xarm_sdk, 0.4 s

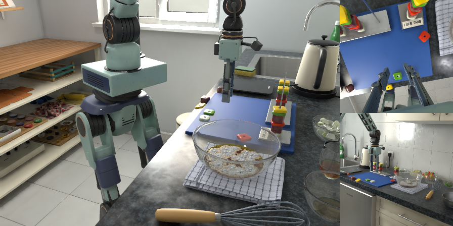R 421 144 100, 1 1 -100, 46 -89 0, 49. Base. Camera 966 -628 442, -67 62 -41, 68 73 0
arm.set_servo_cartesian([420.6, 144.3, 100.5, -179.9, -0.5, 27.6])
arm.set_gripper_position(299)
base.move(0.0, 0.0, 0.0)

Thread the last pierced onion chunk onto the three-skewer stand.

arm.set_servo_cartesian([390.3, 74.3, 77.4, -179.9, -0.5, 28.6])
